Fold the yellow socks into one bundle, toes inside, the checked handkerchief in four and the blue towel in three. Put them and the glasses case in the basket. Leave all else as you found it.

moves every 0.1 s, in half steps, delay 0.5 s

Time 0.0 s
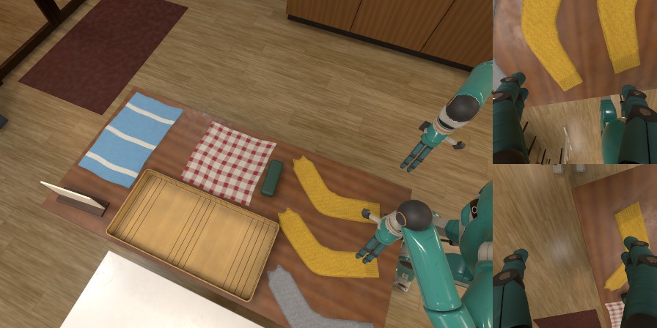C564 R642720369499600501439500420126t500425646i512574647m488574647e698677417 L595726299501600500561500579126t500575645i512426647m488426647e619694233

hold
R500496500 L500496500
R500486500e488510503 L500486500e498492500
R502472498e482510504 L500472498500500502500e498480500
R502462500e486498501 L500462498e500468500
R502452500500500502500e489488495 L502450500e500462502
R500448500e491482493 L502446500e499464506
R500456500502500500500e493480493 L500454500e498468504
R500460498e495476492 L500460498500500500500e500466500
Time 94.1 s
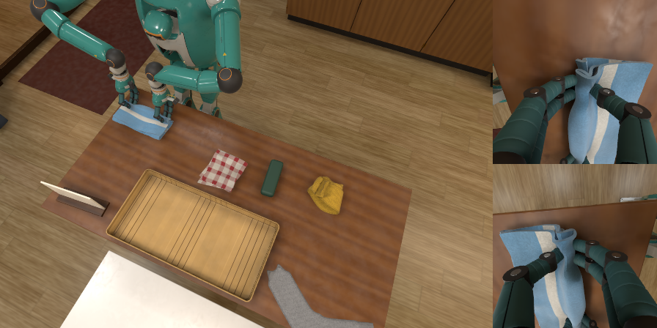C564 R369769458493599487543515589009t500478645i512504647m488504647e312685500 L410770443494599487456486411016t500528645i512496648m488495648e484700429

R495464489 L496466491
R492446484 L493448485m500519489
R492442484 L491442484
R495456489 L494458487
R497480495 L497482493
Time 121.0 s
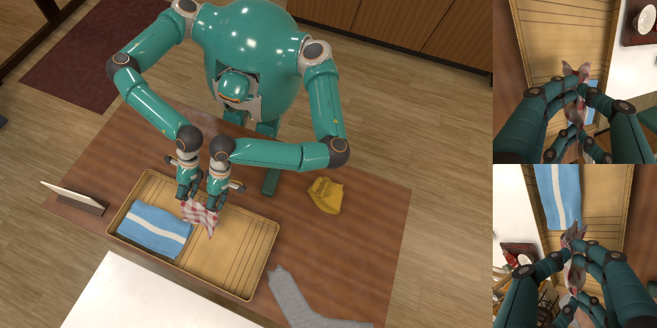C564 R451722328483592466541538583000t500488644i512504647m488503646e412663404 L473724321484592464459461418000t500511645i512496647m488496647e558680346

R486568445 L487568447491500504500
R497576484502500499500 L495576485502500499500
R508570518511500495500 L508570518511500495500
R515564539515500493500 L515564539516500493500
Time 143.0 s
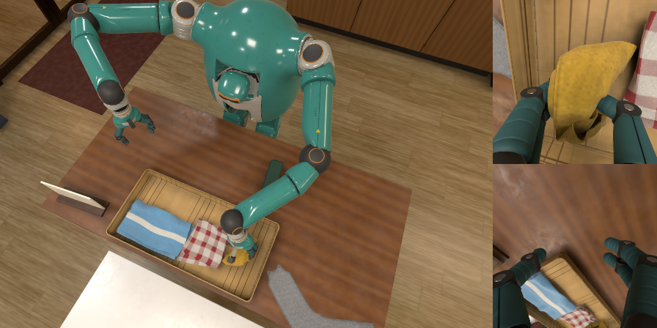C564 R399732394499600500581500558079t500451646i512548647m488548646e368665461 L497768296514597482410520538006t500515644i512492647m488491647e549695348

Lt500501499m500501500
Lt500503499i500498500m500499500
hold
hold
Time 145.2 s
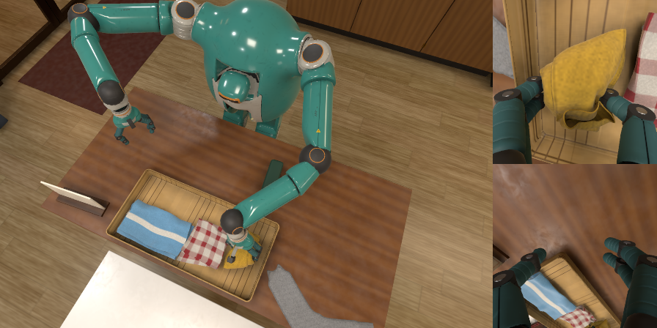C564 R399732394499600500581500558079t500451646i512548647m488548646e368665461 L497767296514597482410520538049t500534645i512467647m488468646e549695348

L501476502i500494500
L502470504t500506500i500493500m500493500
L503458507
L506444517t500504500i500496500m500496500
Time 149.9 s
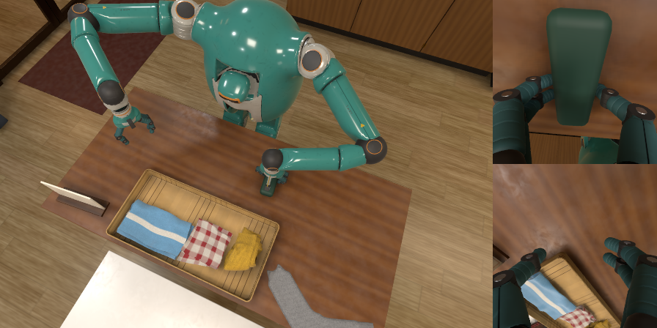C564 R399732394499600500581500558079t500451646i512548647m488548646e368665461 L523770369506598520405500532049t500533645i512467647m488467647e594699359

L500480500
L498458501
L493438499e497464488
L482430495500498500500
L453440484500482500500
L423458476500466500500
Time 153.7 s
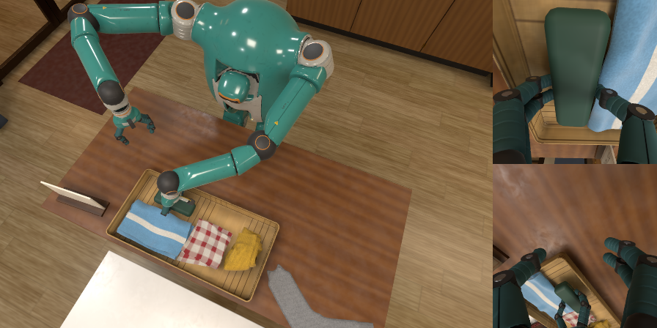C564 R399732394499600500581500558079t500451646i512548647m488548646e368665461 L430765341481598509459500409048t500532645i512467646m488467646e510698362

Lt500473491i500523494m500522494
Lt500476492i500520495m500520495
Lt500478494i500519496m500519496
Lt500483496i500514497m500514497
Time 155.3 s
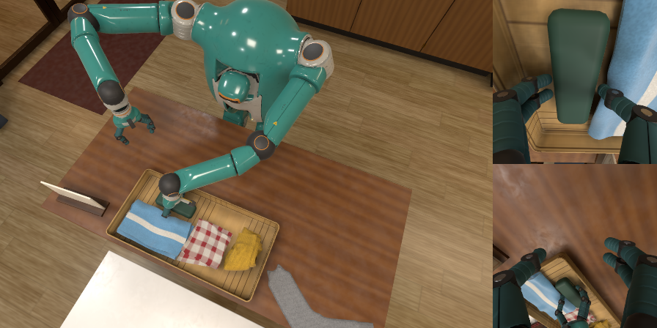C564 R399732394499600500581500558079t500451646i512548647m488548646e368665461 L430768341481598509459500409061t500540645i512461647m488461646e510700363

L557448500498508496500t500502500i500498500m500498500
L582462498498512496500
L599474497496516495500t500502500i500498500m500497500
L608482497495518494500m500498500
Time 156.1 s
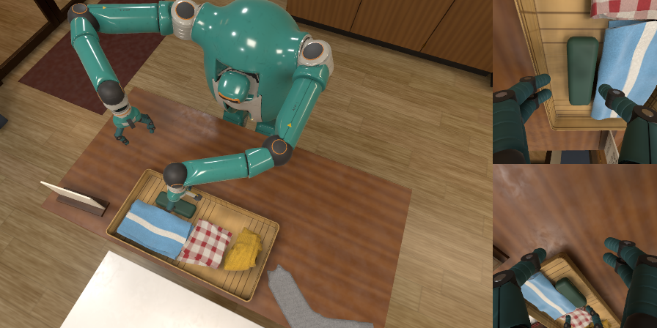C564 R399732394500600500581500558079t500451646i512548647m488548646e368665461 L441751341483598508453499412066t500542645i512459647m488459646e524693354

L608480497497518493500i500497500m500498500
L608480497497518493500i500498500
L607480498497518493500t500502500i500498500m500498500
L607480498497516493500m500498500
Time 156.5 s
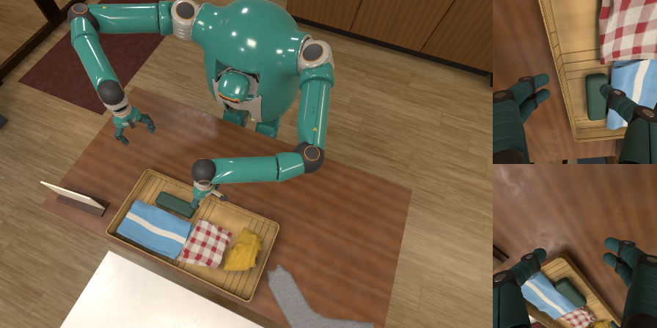C564 R399732394500600500581500558079t500451646i512548647m488548646e368665461 L464746340488599506442498418069t500544645i512457646m488457646e546691348

L607480498497516493500t500503500i500498500m500497500
L609480499497518493500i500498500
L605480499498518495500i500498500
L585486499498514495500
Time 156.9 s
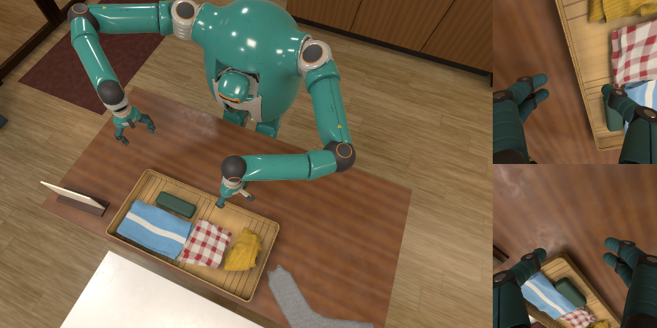C564 R399732394500600500581500558079t500451646i512548647m488548646e368665461 L488742338492600504432497427073t500546645i512455647m488456646e567687347

L560490497498510496500
L530494499
L509498500
hold
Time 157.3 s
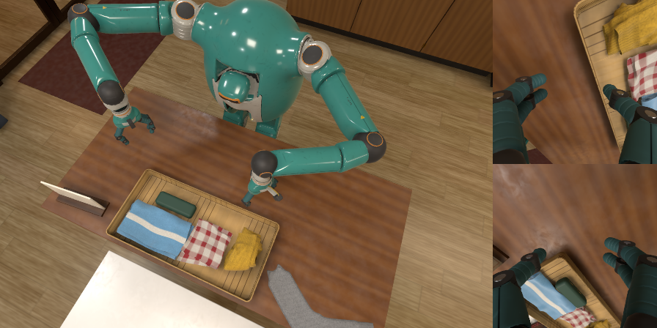C564 R399732394500600500581500558079t500451646i512548647m488548646e368665461 L511738338497600501423498436078t500548645i512454647m488453646e587681353

L499500498
hold
hold
hold
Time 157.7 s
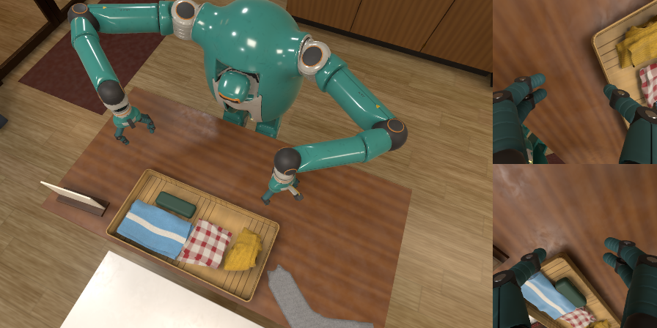C564 R399732394499600500581500558079t500451646i512548647m488548646e368665461 L525735337499600500418499443079t500549645i512453647m488453646e598677358

hold
hold
hold
hold
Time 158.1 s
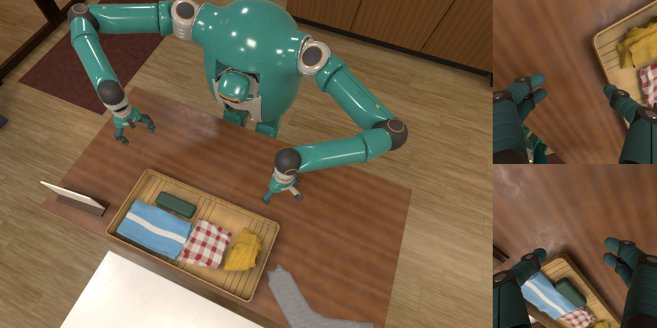C564 R399732394499600500581500558079t500451646i512548647m488548646e368665461 L525735337499600500418499443079t500549645i512453647m488453646e598677358

hold
hold
hold
hold
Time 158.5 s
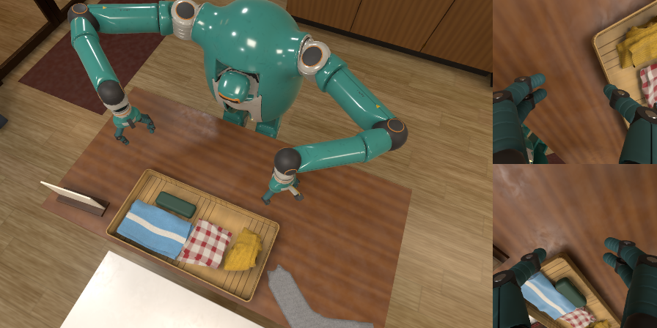C564 R399732394499600500581500558079t500451646i512548647m488548646e368665461 L525735337499600500418499443079t500549645i512453647m488453646e598677358

hold
hold
hold
hold
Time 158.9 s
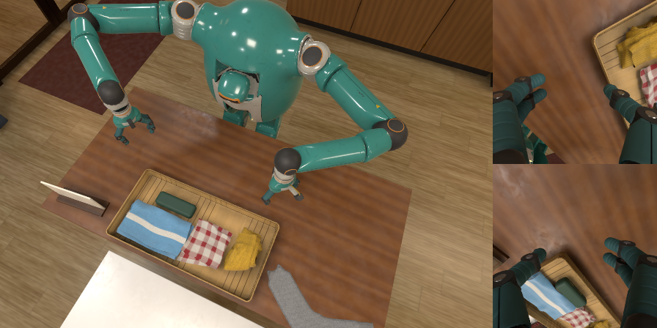C564 R399732394499600500581500558079t500451646i512548647m488548646e368665461 L525735337499600500418499443079t500549645i512453647m488453646e598677358

done
